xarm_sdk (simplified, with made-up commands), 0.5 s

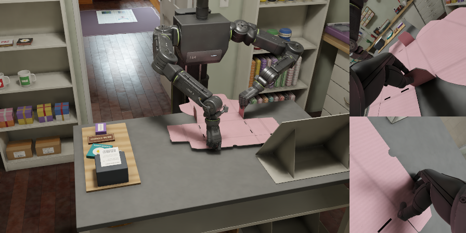R 593 -104 18, -47 -7 -88, 87 12 -47, 32, tips 13 9 91, 13 70 91, 5 36 62, -8 34 55, -18 33 50. L 389 130 63, 1 -9 -100, -8 99 -9, 0, tips 13 -33 104, 14 -45 106, 5 -38 52, -8 -36 47, -18 -35 43. Base. Camera 1840 -616 975, -82 22 -52, 25 97 1
right.set_servo_cartesian([592.7, -104.3, 18.4, -151.7, 0.1, 97.7])
right.set_gripper_position(333)
right.move_thumb(12.9, 9.1, 90.9)
right.move_index(12.7, 70.1, 91.3)
right.move_middle(5.1, 36.4, 62.4)
right.move_ring(-8.2, 33.5, 55.4)
right.move_little(-17.8, 32.9, 50.3)
left.set_servo_cartesian([388.7, 129.5, 62.9, -174.6, 0.0, -175.2])
left.set_gripper_position(0)
left.move_thumb(12.5, -32.9, 104.1)
left.move_index(13.9, -45.0, 105.6)
left.move_middle(5.5, -38.4, 52.5)
left.move_ring(-8.2, -35.7, 47.3)
left.move_little(-18.3, -34.8, 43.2)
base.move(0.0, 0.0, 0.0)

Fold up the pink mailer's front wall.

right.set_servo_cartesian([592.6, -104.3, 18.6, -151.8, 0.0, 97.7])
right.set_gripper_position(326)
right.move_thumb(12.8, 8.7, 91.6)
right.move_index(12.7, 68.1, 90.3)
right.move_middle(5.1, 36.6, 62.7)
right.move_little(-17.6, 32.9, 50.3)
left.set_servo_cartesian([388.8, 129.5, 62.8, -174.6, 0.0, -175.2])
left.set_gripper_position(123)
left.move_thumb(13.0, -20.1, 104.1)
left.move_index(13.7, -58.2, 105.5)
left.move_middle(5.5, -37.4, 57.5)
left.move_ring(-8.2, -34.9, 48.3)
left.move_little(-18.2, -33.8, 46.2)
base.move(0.0, 0.1, 0.0)
